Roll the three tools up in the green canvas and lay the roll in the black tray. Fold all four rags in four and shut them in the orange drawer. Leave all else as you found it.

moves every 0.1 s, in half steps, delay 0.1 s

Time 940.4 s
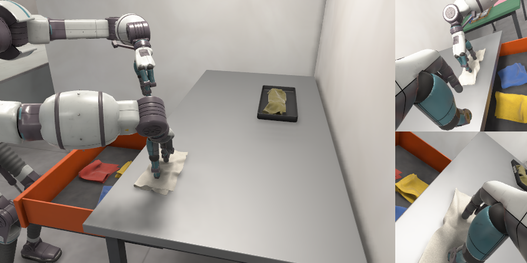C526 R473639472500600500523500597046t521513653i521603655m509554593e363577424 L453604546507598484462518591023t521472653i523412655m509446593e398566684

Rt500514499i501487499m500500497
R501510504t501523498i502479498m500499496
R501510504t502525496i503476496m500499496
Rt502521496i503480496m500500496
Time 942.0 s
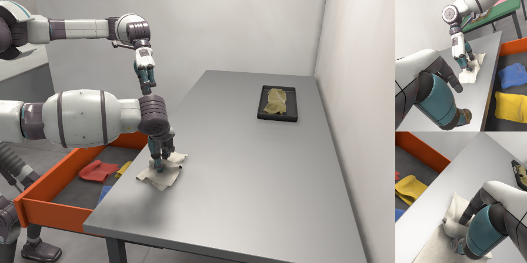C526 R473639475500600500523500597013t521535653i523583654m509554592e364577425 L453604546507598484462517591023t521472653i523412655m509446593e398566684

R500510502t502519495i503482495m500500496
R500506502m500500496
R500504502t501510497i501491498m500500496
R501504504t501511496i501490497m500500496
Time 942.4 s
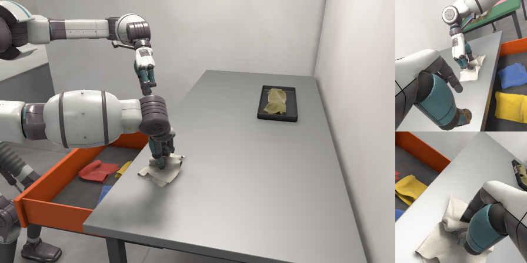C526 R474640476500600500523500597000t522549650i525570651m509554586e364577425 L453604546507598484462517591023t521472653i523412655m509446593e398566684

R501506504t501513496i502489496m500500496
R501506504t501514496i502488496m500500496
R501506506m500500497
R501506508t501514495i502487495m500501497
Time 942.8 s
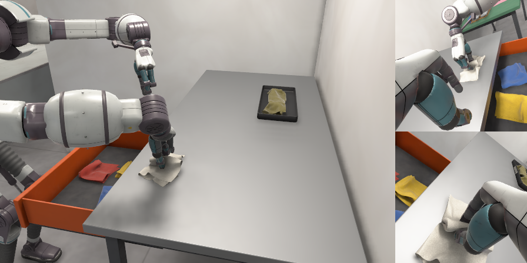C526 R474640476500600500523500597000t522549650i525570652m509554581e364577425 L453604546507598484462518591023t521472653i523412655m509446593e398566684

Rt501515495i502486495
Rm500501499
hold
Ri503485495
Rt502516494
hold
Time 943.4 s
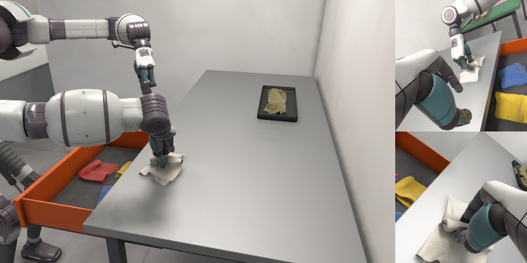C526 R474640477500600500523500597000t522549651i525570653m509556579e364577426 L453604546507598484462518591023t521472653i523412655m509446593e398566684

Ri502484494
hold
Rt501517494
R500504498
R502500498
R502494500
R500490500e502488498
R500486500i503483494
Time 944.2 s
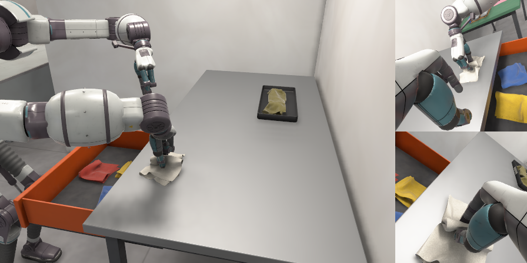C526 R474639477500600500523500597000t522549651i525570653m509556579e364577426 L453604546507598484462517591023t521472653i523412655m509446593e398566684

R500484500
R498484500t502518493
R500486500i503483493
R500484500t502519493
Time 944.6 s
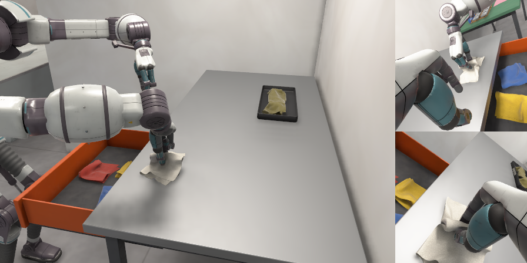C526 R474636477500600500523500597000t522549652i525569653m509556579e364575425 L453604546507598484462518591023t521472653i523412655m509446593e398566684

R500482500
R500482500
R500482500
R500480500
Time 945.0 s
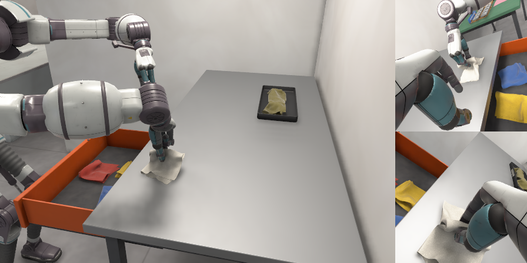C526 R474633477500600500523500597000t522549652i525569653m509556579e364573425 L453604546507598484462517591023t521472653i523412655m509446593e398566684

R500478500
R500478500
R500478500
R500476500e502482498
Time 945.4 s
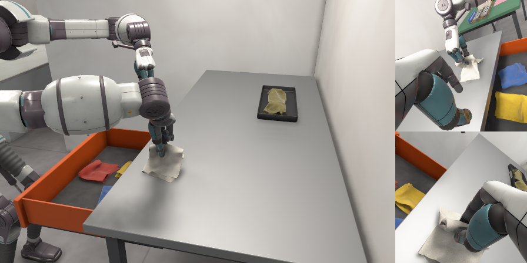C526 R474628477500600500523500597000t522549652i525569653m509556579e364572424 L453604546507598484462517591023t521472653i523412655m509446593e398566684

R500476500
R500474500
R500474498
R500474498
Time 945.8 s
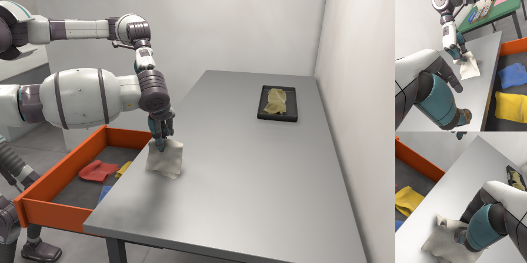C526 R474623477500600500523500597000t522549652i525569653m509556579e364569424 L453604546507598484462517591023t521472653i523412655m509446593e398567684

R500474498
R500472500
R500470500
R500468500
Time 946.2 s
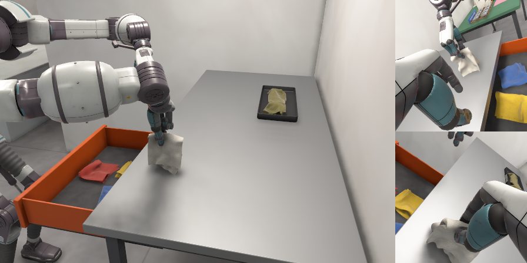C526 R474618477500600500523500597000t522549652i525569653m509556579e364567423 L453604546507598484462517591023t521472653i523412655m509446593e398567684

R500468498e502478500
R500468498500498500500
R500468498
R500468500
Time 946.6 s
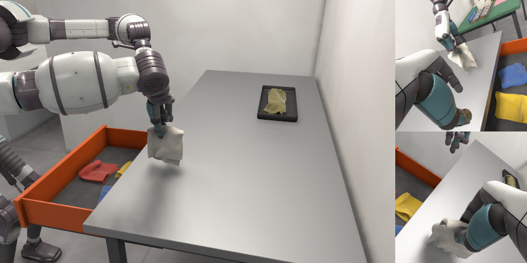C526 R474611477500600500523500597000t522549652i525569653m509556579e365563423 L453604546507598484462518591023t521472653i523412655m509446593e398566684

R502466500
R500478500
hold
R500500500
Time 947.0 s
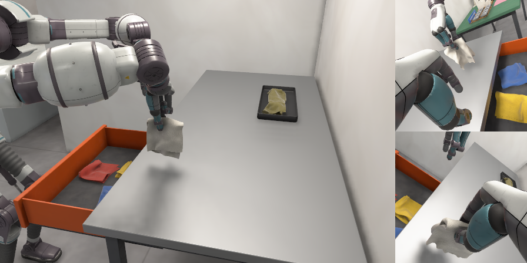C526 R474605477500600500522500597000t522549652i525569653m509556579e365560423 L453604546507598484462517591023t521472653i523412655m509446593e398566684

hold
hold
hold
hold
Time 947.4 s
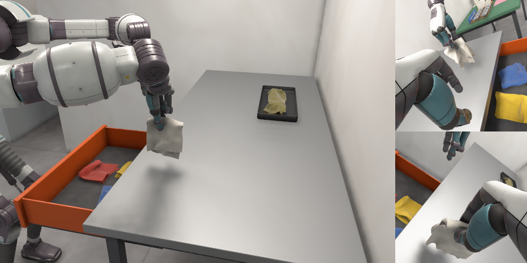C526 R474605477500600500522500597000t522549652i525569653m509556579e365560424 L453604546507598484462517591023t521472653i523412655m509446593e398566684

hold
hold
hold
hold
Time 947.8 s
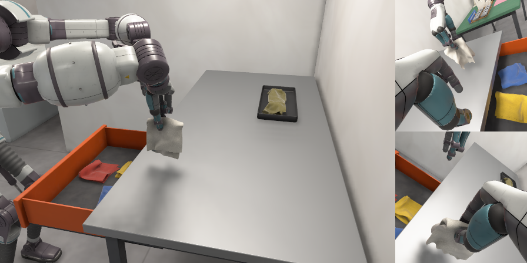C526 R474605477500600500522500597000t522549652i525569653m509556579e365560424 L453604546507598484462517591023t521472653i523412655m509446593e398566684

hold
R483500495498500500500
R465500488
R456500484496500501500e461496464
R456500484e466492468
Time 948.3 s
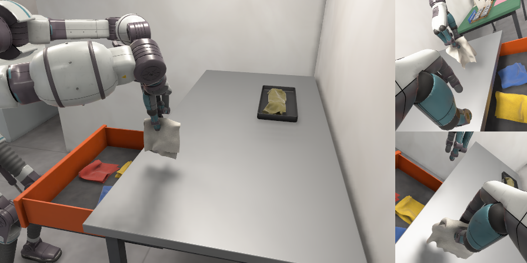C526 R471605476500600499522501597000t522549652i525569653m509556579e362561421 L454604547507598484462518591023t521472653i523412655m509446593e398566684

R457500488496500501500
R457502488
R457500488498500502500
R457500486498502502500
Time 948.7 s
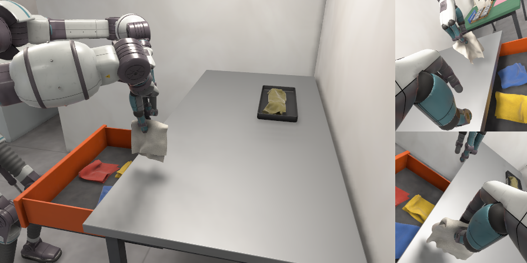C526 R462605473500600496522504597000t522549652i525569653m509556579e355560414 L453604546507598484462518591023t521472653i523412655m509446593e398566684

R457500488
R457502490496500501500
R457502490e465492476
R459502489496500503500
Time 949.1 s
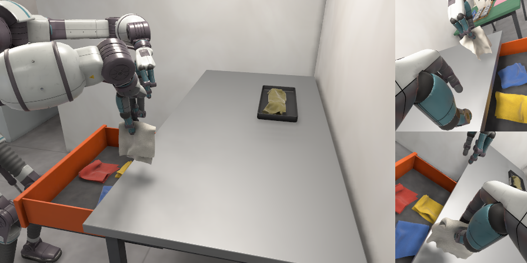C526 R453605470500600494523506597000t522549652i525569653m509556579e347560408 L453604546507598484462518591023t521472653i523412655m509446593e398566684

R459502487
R457502490498500502500
R457502490496500503500
R457500490
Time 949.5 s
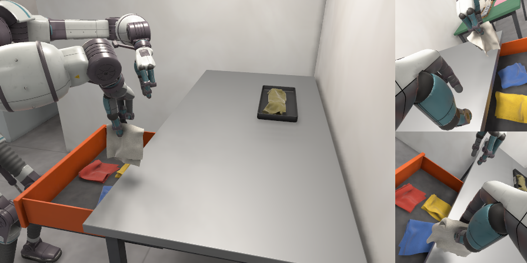C526 R444606467499600492523508597000t522549652i525569653m509556579e340559404 L453604546507598484462518591023t521472653i523412655m509446593e398567684

R458500491498500500500
R458502491498500500500e462492481
R456504492496500503500
R455504490494500503500
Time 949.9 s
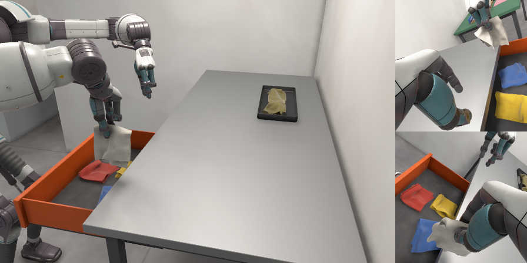C526 R435606465499599490523510597000t522549652i525569653m509556579e332559400 L453604546507598484462518591023t521472653i523412655m509446593e398566684

R452506493
R452506491496500501500
R448508491496500503500
R448508493494500503500
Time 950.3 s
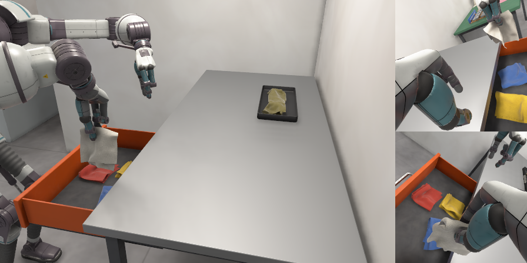C526 R425607463498599487523514596000t522549652i525569653m509556579e325558396 L453604546507598484462518591023t521472653i523412655m509446593e398566684

R448508493e459494485
R448510493496500503500
R448510491496500503500
R448512493494500503500
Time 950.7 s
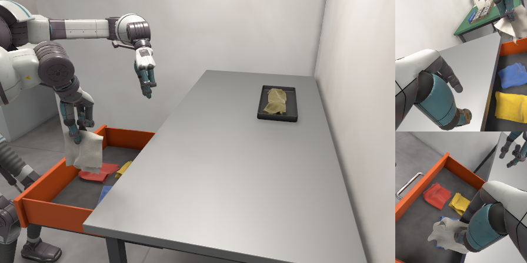C526 R414609462497599483523517596000t522549652i525569653m509556579e316557393 L453604546507598484462518591023t521472653i523412655m509446593e398566684

R450512495
R454514494496500501500
R458514493494500501500
R460514495
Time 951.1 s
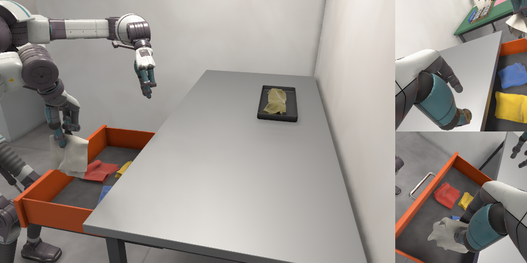C526 R404612460496598480523520595000t522549652i525569653m509556579e307558390 L453604546507598484462518591023t521472653i523412655m509446593e398566684

R467516496496500503500
R471516495496500503500
R479516496494500503500e489494498
R483516497
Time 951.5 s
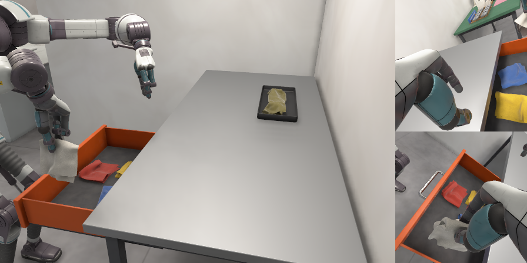C526 R397615459495597477523524594000t522549652i525569653m509556579e302559389 L453604546507598484462518591023t521472653i523412655m509446593e398566684

R489516498496500501500
R491518498496500501500
R491520498494500501500
R493522497
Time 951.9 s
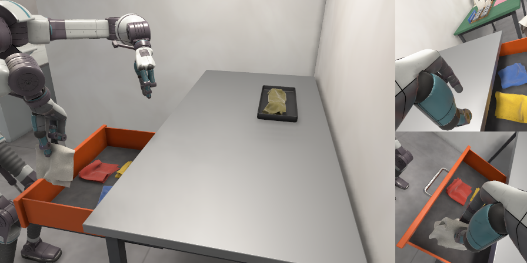C526 R394618458494596474523527594000t522549652i525569653m509556579e300558389 L453604546507598484462518591023t521472653i523412655m509446593e398566684

R493524497496498501500
R493524497496498503500
R496526499496500501500
R496528499496500501500
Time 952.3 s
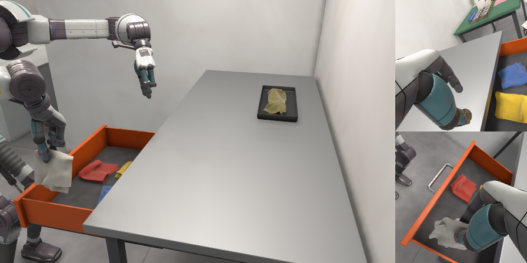C526 R392623457493595471522530593000t522549652i525569653m509556579e300560389 L453604546507598484462517591023t521472653i523412655m509446593e398566684

R496530499496500501500
R495530497496500501500
R496530499496500501500
R496532499494500501500
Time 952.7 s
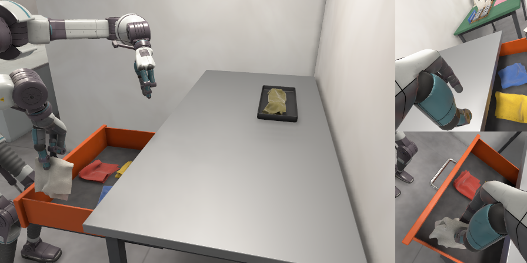C526 R392629457492595468522533592000t522549652i525569653m509556579e300561389 L453604546507598484462517591023t521472653i523412655m509446593e398566684

R498532500
R498534498496500501500e509502502
R500534498496500501500
R500532500496500501500
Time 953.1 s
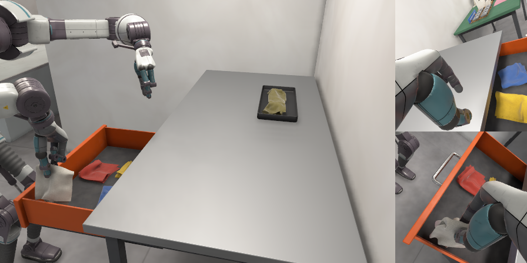C526 R391636457492593465522536591000t522549652i525569653m509556579e301563389 L453604546507598484462517591023t521472653i523412655m509446593e398566684

R498520502
R498508500
R500500500
hold
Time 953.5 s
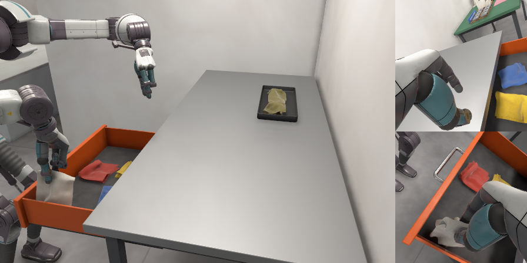C526 R391640457491593464522537590000t522549652i525569653m509556579e303564390 L453604546507598484462517591023t521472653i523412655m509446593e398566684

hold
hold
hold
hold
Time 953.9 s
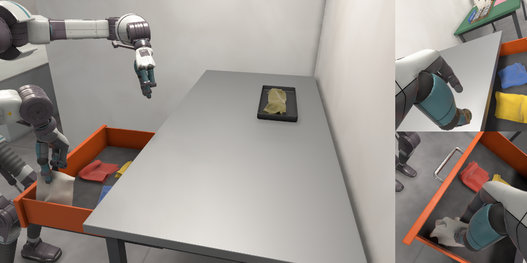C526 R391640457491593464522537590000t522549652i525569653m509556579e303564390 L453604546507598484462517591023t521472653i523412655m509446593e398567684

hold
hold
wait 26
R500500500500500498500
R498500500497500492500
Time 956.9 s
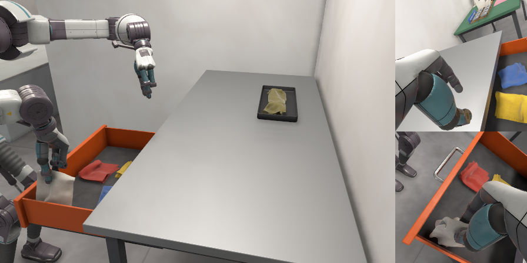C526 R391640457491593464522537590000t522549652i525569653m509556579e303564390 L453604546507598484462517591023t521472653i523412655m509446593e398567684

R498498500495500485500
R496496503496500480500
R496496503496500480500
R497496505497500482500
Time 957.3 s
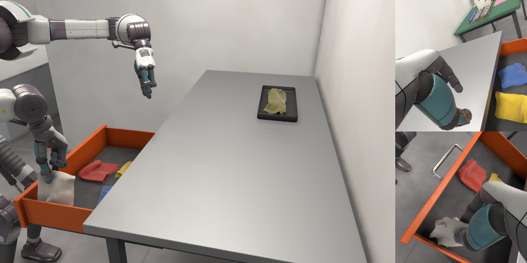C526 R391640456500592461525538589000t522549652i525569653m509556579e299564389 L453604546507598484462517591023t521472653i523412655m509446593e398567684

R496498503497500482500
R496498503494500481500
R496498503494500481500
R496496503496500480500
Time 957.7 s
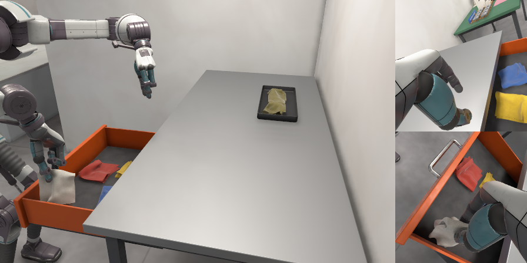C526 R391639457511590458530537588000t522549652i525569653m509556579e293564388 L453604546507598484462518591023t521472653i523412655m509446593e398567684

R496496503496500480500
R496498503496500480500
R496498503496500480500
R496498503496500480500
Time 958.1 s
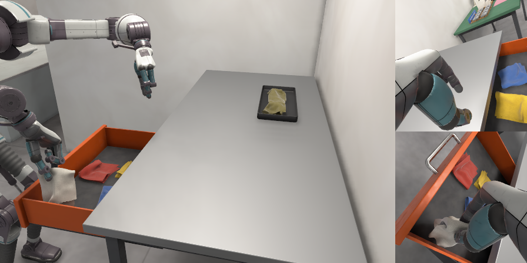C526 R391639457524586456535535587000t522549652i525569653m509556579e287564387 L453604546507598484462518591023t521472653i523412655m509446593e398567684

R496498503495498483500
R498500502496498489500
R500500500
hold
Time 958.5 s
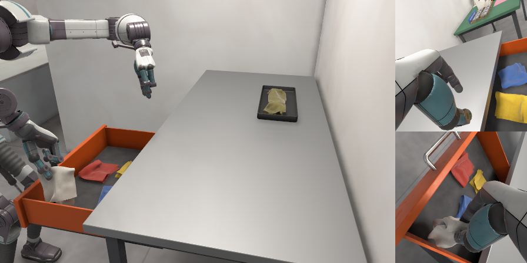C526 R391638458534582453539533586000t522549652i525569653m509556579e282564387 L453604546507598484462518591023t521472653i523412655m509446593e398567684

hold
hold
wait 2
R504498511509498502500
R508496523515496505500
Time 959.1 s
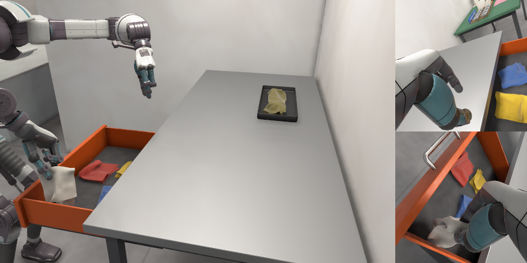C526 R391638458534582453539533586000t522549652i525569653m509556579e282564387 L453604546507598484462517591023t521472653i523412655m509446593e398567684

R509496527519494505500
R509496527519494505500
R509498527519492505500e510496500
R509498527517492505500e516494501
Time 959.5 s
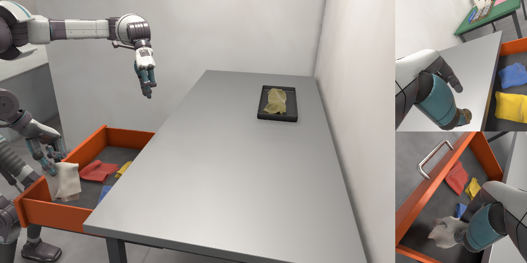C526 R392638463533588464535524591000t522549652i525569653m509556579e283564387 L453604546507598484462517591023t521472653i523412655m509446593e398567684

R509498527518494507500
R509498529520494507500
R511500526519494505500
R509500527519494505500
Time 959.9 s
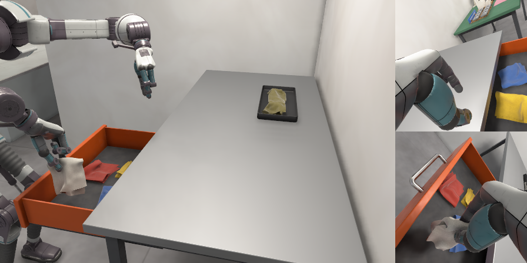C526 R394637470530593478529514595000t522549652i525569653m509556579e287564387 L453604546507598484462517591023t521472653i523412655m509446593e398566684

R509500527519494505500
R509498527519494505500
R511500526517494505500
R509500527517496505500
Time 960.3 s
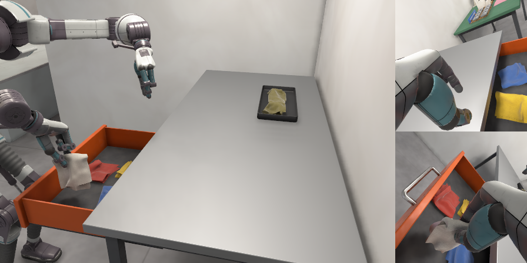C526 R396637476528596491524502597000t522549652i525569653m509556579e290565388 L453604546507598484462517591023t521472653i523412655m509446593e398566684

R509502529517496505500
R509504529517498503500
R509506529517498503500
R509506527517498503500
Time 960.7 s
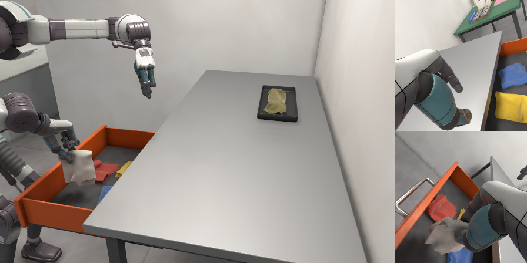C526 R398638482524597504522491597000t522549652i525569653m509556579e294567388 L453604546507598484462517591023t521472653i523412655m509446593e398566684

R511506526517498503500
R509508529517496503500
R509508529517496503500e521510504
R509508527517498503500e521512506
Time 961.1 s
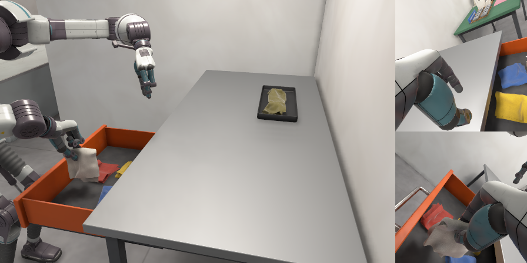C526 R400639489522596516520480596000t522549652i525569653m509556579e297571389 L453604546507598484462517591023t521472653i523412655m509446593e398566684

R509510527517498505500
R509512527517498505500
R509512529517498503500
R509512527515498503500
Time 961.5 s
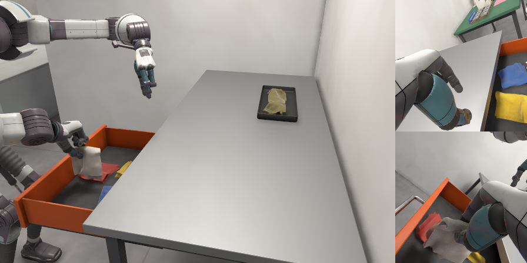C526 R401641495518594527519469593000t522549652i525569653m509556579e301574390 L453604546507598484462517591023t521472653i523412655m509446593e398567684

R507506517
R503502508504498499500
hold
hold
